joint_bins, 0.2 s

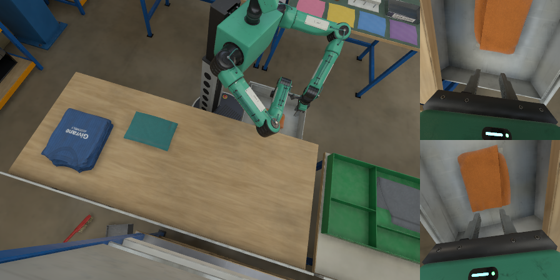R joints 70 10 -105 112 64 -87 85, 371 34 846, 4 -9 -99, 36 -93 10, 41. L joints 88 28 -119 103 79 -55 -80, 534 91 848, 5 -10 -99, -36 93 -11, 41. Torso joints 697. Base. Camera 458 -928 2123, -18 33 -93, 77 63 8

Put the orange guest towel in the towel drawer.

126 129 127 127 126 129 127 96 128 128 128 128 128 128 128 96 128 128 128 128
